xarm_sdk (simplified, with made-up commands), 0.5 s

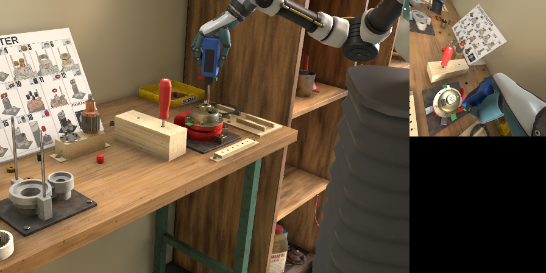R 461 -389 207, -2 2 -100, 99 11 -2, 34, tips 26 26 124, 20 77 125, 3 74 125, -13 63 120, -28 72 109. Base. Camera 335 988 557, 9 -92 -38, -99 -12 7
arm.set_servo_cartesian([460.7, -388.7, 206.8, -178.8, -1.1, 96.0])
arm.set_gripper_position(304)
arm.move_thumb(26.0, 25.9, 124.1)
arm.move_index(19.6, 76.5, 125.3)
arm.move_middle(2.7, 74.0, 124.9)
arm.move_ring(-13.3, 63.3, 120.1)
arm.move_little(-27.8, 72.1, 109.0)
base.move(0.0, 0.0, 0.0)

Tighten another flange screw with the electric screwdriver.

arm.set_servo_cartesian([460.6, -387.7, 209.3, -179.2, -1.1, 97.4])
arm.set_gripper_position(171)
arm.move_thumb(23.5, 57.6, 112.2)
arm.move_index(19.9, 55.7, 120.7)
arm.move_middle(3.5, 66.0, 122.9)
arm.move_ring(-12.4, 65.8, 120.2)
arm.move_little(-27.8, 72.0, 109.0)
